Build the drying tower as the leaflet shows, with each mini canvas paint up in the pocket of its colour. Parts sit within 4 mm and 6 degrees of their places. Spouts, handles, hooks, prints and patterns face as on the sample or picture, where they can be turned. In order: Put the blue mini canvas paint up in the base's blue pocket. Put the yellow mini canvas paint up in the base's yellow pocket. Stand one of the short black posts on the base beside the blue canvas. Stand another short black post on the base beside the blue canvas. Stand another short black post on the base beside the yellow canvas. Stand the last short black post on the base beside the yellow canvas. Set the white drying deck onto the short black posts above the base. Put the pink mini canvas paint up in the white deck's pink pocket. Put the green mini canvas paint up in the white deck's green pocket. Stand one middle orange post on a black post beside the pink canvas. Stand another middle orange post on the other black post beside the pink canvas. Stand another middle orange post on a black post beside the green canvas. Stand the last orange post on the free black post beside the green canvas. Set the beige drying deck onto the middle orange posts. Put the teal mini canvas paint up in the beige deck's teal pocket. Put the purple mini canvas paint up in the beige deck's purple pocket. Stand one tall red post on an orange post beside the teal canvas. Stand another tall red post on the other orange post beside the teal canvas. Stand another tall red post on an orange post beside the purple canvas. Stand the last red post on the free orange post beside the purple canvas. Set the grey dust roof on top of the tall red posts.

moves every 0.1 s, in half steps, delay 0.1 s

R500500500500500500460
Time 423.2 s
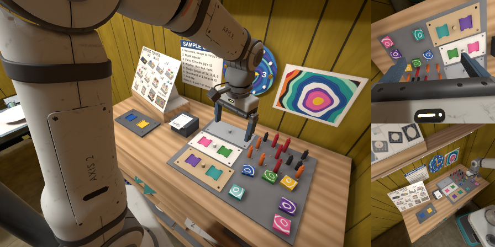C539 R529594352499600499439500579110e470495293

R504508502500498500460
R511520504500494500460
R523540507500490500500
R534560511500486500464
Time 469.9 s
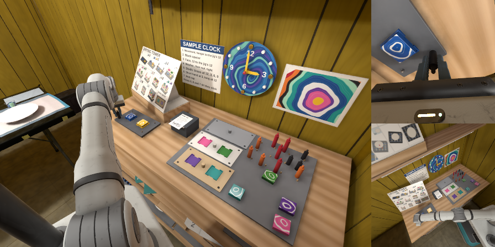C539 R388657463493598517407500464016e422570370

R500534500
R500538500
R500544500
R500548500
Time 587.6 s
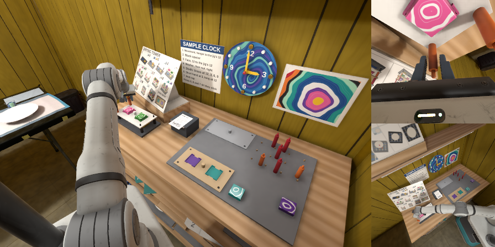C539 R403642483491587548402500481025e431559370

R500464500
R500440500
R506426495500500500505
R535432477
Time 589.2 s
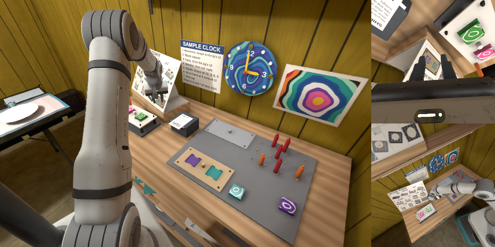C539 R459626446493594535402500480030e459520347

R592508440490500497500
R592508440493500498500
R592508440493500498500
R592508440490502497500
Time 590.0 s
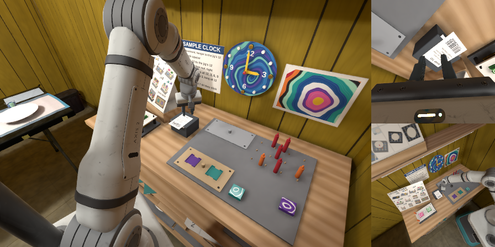C539 R499629420495597523402500481030e477515337

R592508440492500499500
R591508438492500499500
R591508438492500496500
R592510440490500497500
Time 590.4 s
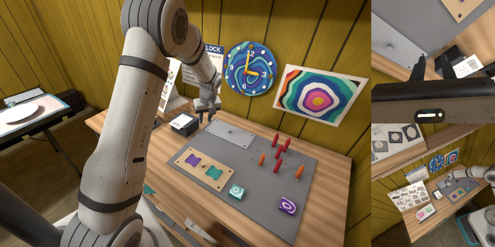C539 R519631407496598517402500481030e486515333

R592508440490500497500
R592510440490500497500
R591508438492500496500
R591510438490500497500
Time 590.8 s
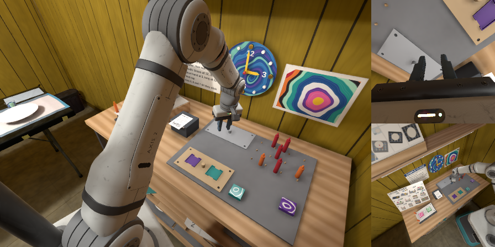C539 R538633394497599511402500480030e495517330

R592512440492500499500
R592514440492500499500
R591512441492500496500
R582512445492500496500
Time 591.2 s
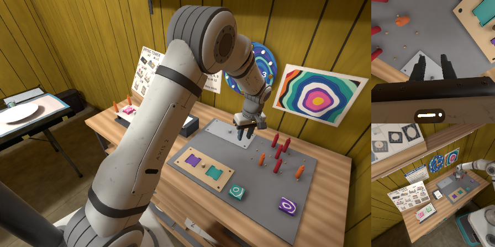C539 R558635381498600505402499480030e505521327

R571514451493502498500
R559516461493500498500
R545516470
R526512482497500500500
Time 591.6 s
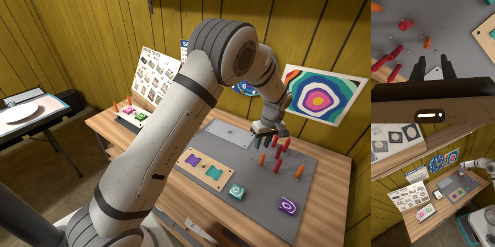C539 R571639373499600501402499480030e513525325

R513510490
R506506495
R503502498499500498500
hold
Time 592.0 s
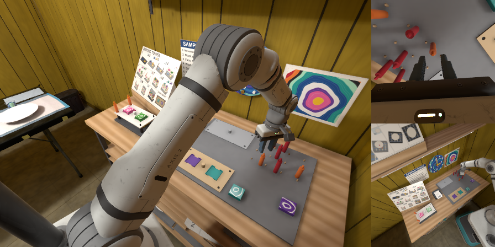C539 R573640371499600500402499481030e514527325

R498500501
hold
hold
hold
R500516500
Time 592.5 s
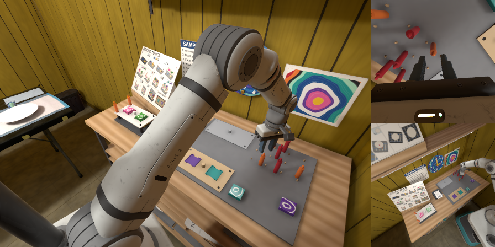C539 R573640371500600499402500481030e514527325

R500534500
R500548500501502502500
R497550500
R499544498500500500500
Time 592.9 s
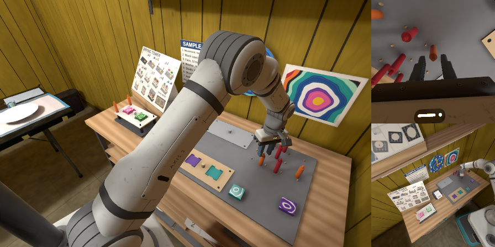C539 R573649371499600500402499481030e517531327

R500536500
R501524502
R500514500
R499506498
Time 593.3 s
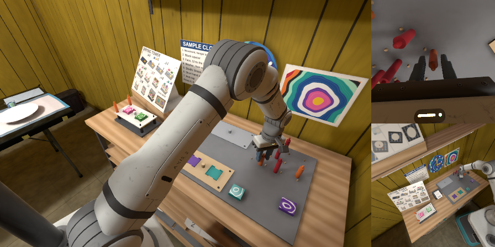C539 R573655371499600500402499481030e519534328

hold
hold
R500498500500500500470
hold
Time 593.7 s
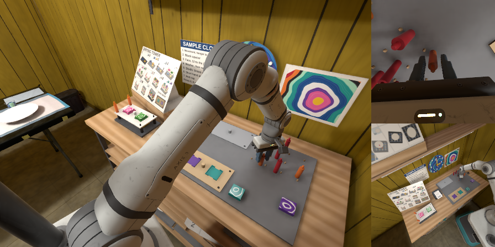C539 R573655371499600500402499481027e519534328

hold
hold
hold
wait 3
R500484500
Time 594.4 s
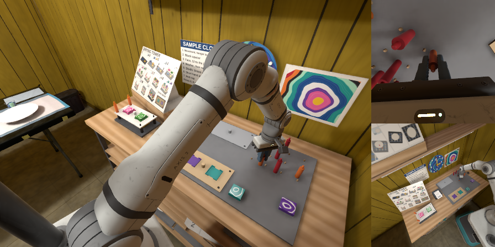C539 R573655371499600500402499481016e519534328

R494466502
R471454505
R443452509
R420458512
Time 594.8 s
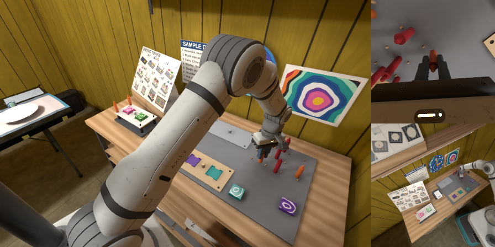C539 R569648372499600500402499481016e513527327

R404466515
R397474518
R395480519
R394484518
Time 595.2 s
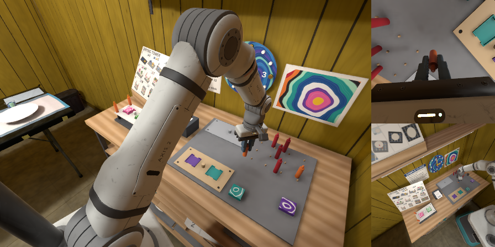C539 R549641375500600500402500481016e500518327

R394484518
R395486519
R395486522
R395486525
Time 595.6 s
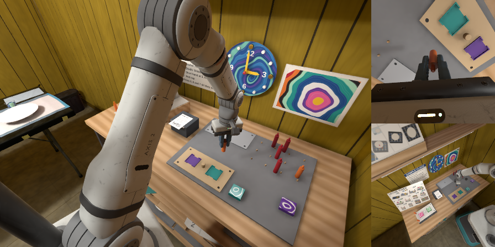C539 R526638379500600499402500481016e488512327

R396486526
R398488529
R399488534
R400486538
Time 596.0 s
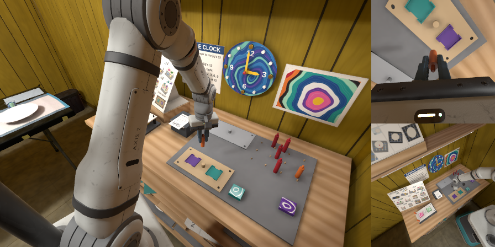C539 R504635385500600499402500481016e476508328

R401486543
R404486546
R403486549
R404486550
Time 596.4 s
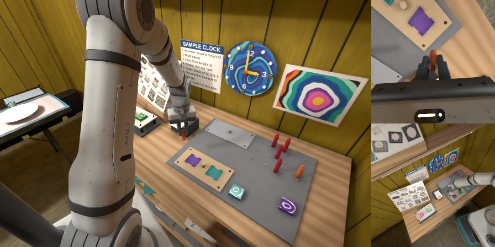C539 R483633394500600499402500481016e467508331

R407486553
R409488556
R412488560
R412488560
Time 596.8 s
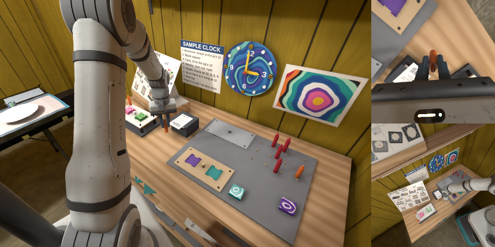C539 R463630406500600499402500481016e458511336

R412488560
R413488561
R415490560
R421492555
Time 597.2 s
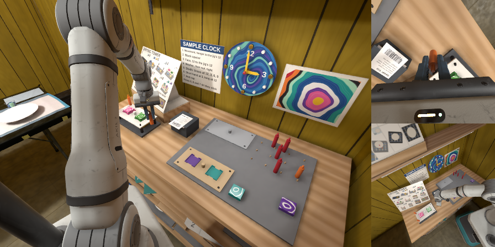C539 R445627419500600499402500481016e449517344

R430496547
R446504538
R463510527
R480514513
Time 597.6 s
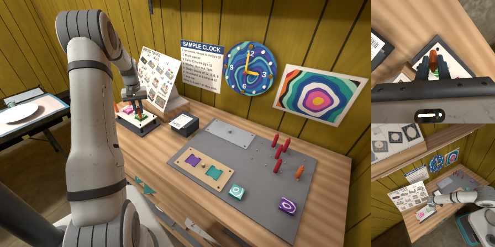C539 R431628428500600499402500481016e444523349

R492512503
R500508500
R503504500
hold
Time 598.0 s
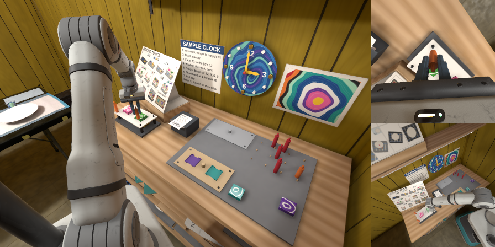C539 R429630429500600499402500481016e443524350

hold
hold
R499510498
R499520498500498500500
R499526498
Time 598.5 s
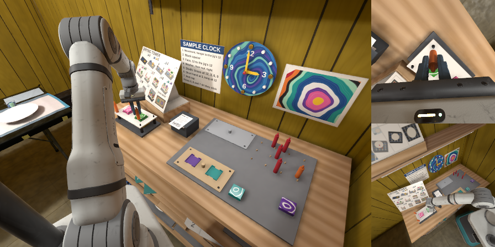C539 R430631429500600499402500481016e443525351

R500528500
R500526500
R500522500
R500514500
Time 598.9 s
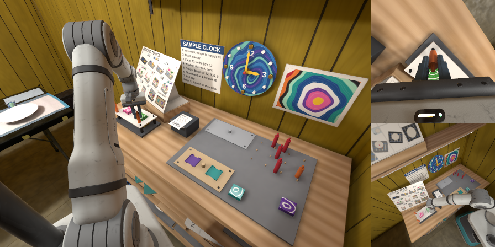C539 R429637429500600499402500480016e443527353

R500512500
R500510500
R500510500
R500510500
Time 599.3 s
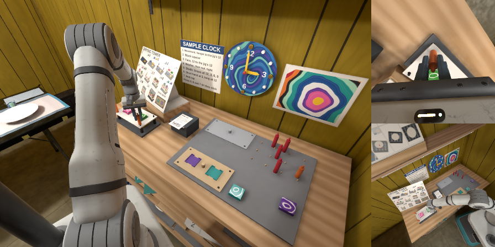C539 R429640429500600499402500480016e442528354

R500512500
R500516500
R500518500
R500520500
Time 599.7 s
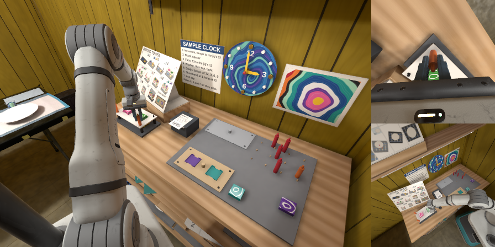C539 R429640429500600500402500480016e442529354

R500522500
R500524500
R500526500
R500532500
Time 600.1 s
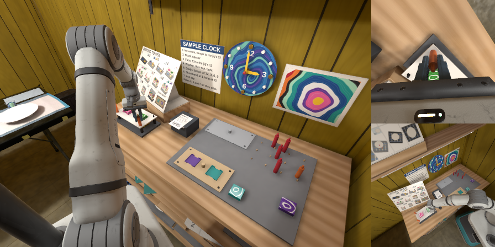C539 R429641429500600500402500480016e442529355

R500536500
R500538500
R502540499
R502540499497500500500
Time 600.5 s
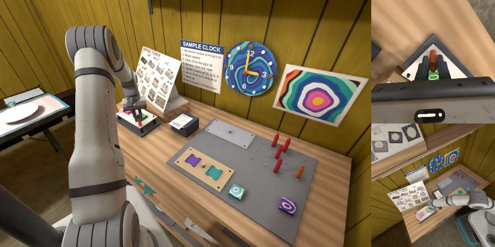C539 R429641429500600501402500480016e442529355

hold
hold
R502528499
R500518497
R500510497
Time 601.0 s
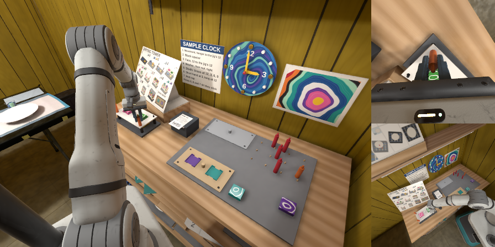C539 R429642429500600500402500480016e442529355

R500502497
R500500497
R502498499497500500510
hold
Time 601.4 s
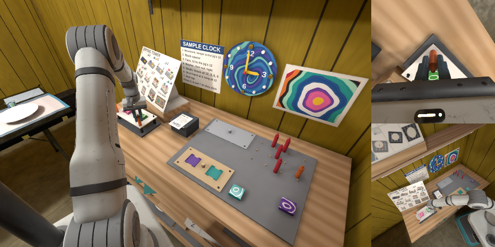C539 R429642429500600500402500480016e442529355

hold
hold
R500498500
R499484498
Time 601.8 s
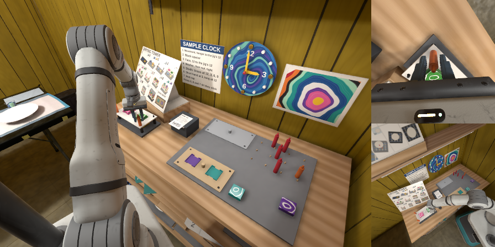C539 R430641429500600499402500480026e442529355

R499464498
R500438500
R506424498500500500504
R540434483
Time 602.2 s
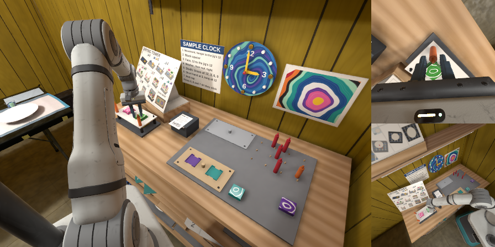C539 R430630429500600499402500480026e443524350

R575456466500502500500
R596478460
R600492459500502500500
R600500456500502500500
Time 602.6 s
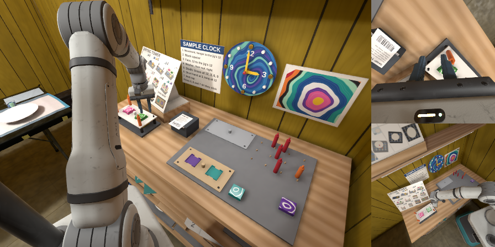C539 R448623421500600499402500481030e452516342

R602502455500504500500
R603502456
R602504458499504498500
R600506456
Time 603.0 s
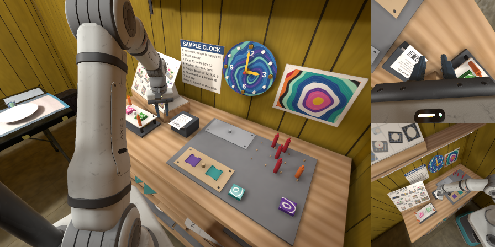C539 R470624412499600499401499484030e462512337

R602506458500502497500
R602506458502502499500
R600508456500504500500
R600508456
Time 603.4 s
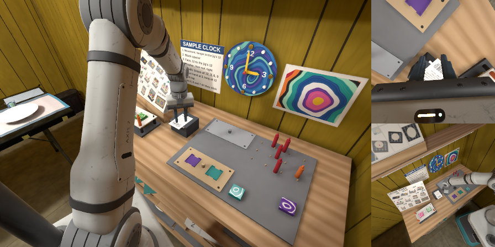C539 R492626403499600500401499486030e471510332

R600508456499504498500
R602508458
R602508458
R602508458500504500500
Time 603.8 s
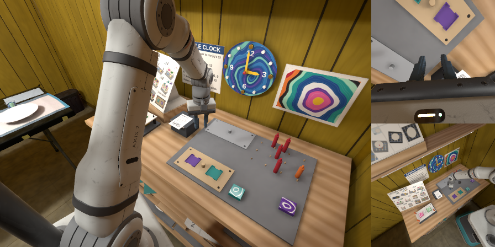C539 R513627394499600500401499488030e481510329

R600508456
R600508456499504498500
R600510456
R600508456500502497500
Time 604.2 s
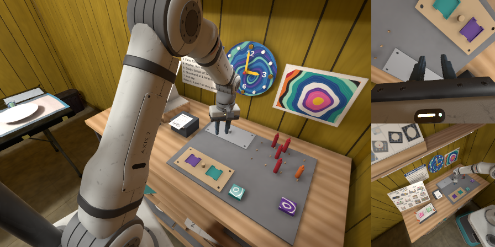C539 R535629385499600499400499490030e491513326

R600508456500504500500
R600508456500504500500
R602510458
R602510458499502498500
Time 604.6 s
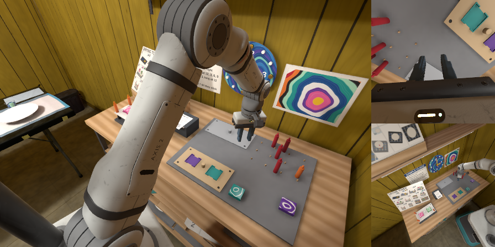C539 R557631375499600500400499492030e503517324

R600510456499504498500
R600512456
R599512457502504499500
R599512457
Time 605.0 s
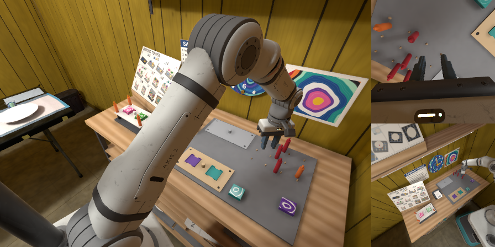C539 R578634366499600500400499495030e515525321

R599514457499504498500
R591516461
R580516465500502500500
R563514473
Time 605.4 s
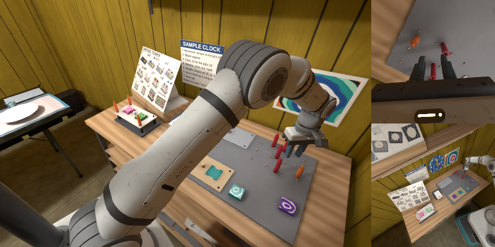C539 R598637358499600500400499497030e526535318

R549516479
R530514486499502498500
R515510493
R506504498
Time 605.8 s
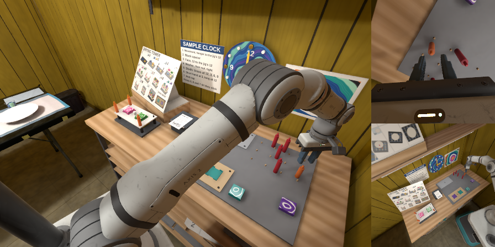C539 R605640355499600500400499498030e531540317

hold
hold
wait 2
R500500500
R500504500
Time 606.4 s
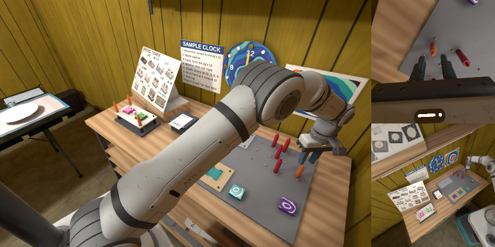C539 R606640355499600500400499498030e531541317

R500518500
R500532500
R500546500
R498550501
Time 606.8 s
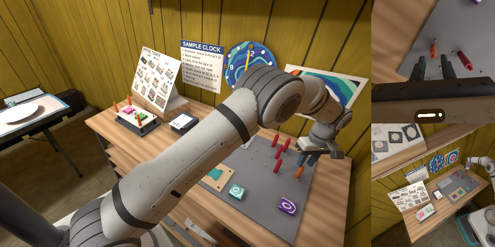C539 R606646355499600499400499498030e533544318

R498546501
R500536500
R500524500
R500514500
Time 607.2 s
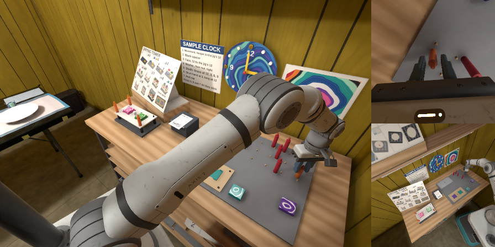C539 R606655355499600499400499498030e535548319

hold
hold
R500500500502502499470
hold
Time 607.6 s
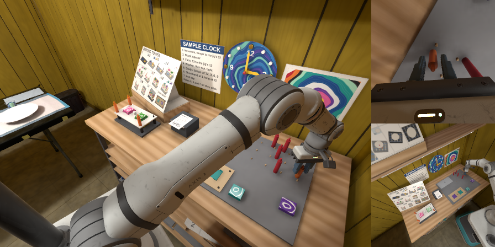C539 R606655355500600500400500499030e535548319

R499500498500500500500
hold
R500498500
hold
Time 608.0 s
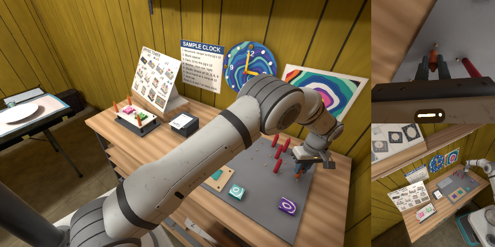C539 R605655355500600500400500499016e535548319

hold
hold
R500484500
R498464501
R491440507
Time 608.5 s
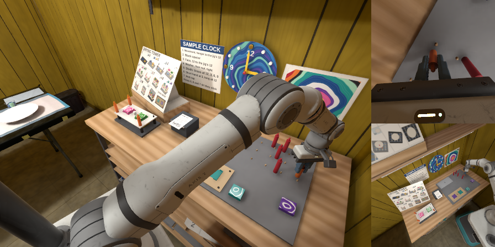C539 R606652355500600500400500499016e534546318

R478426517
R460424534
R443432548
R430446560
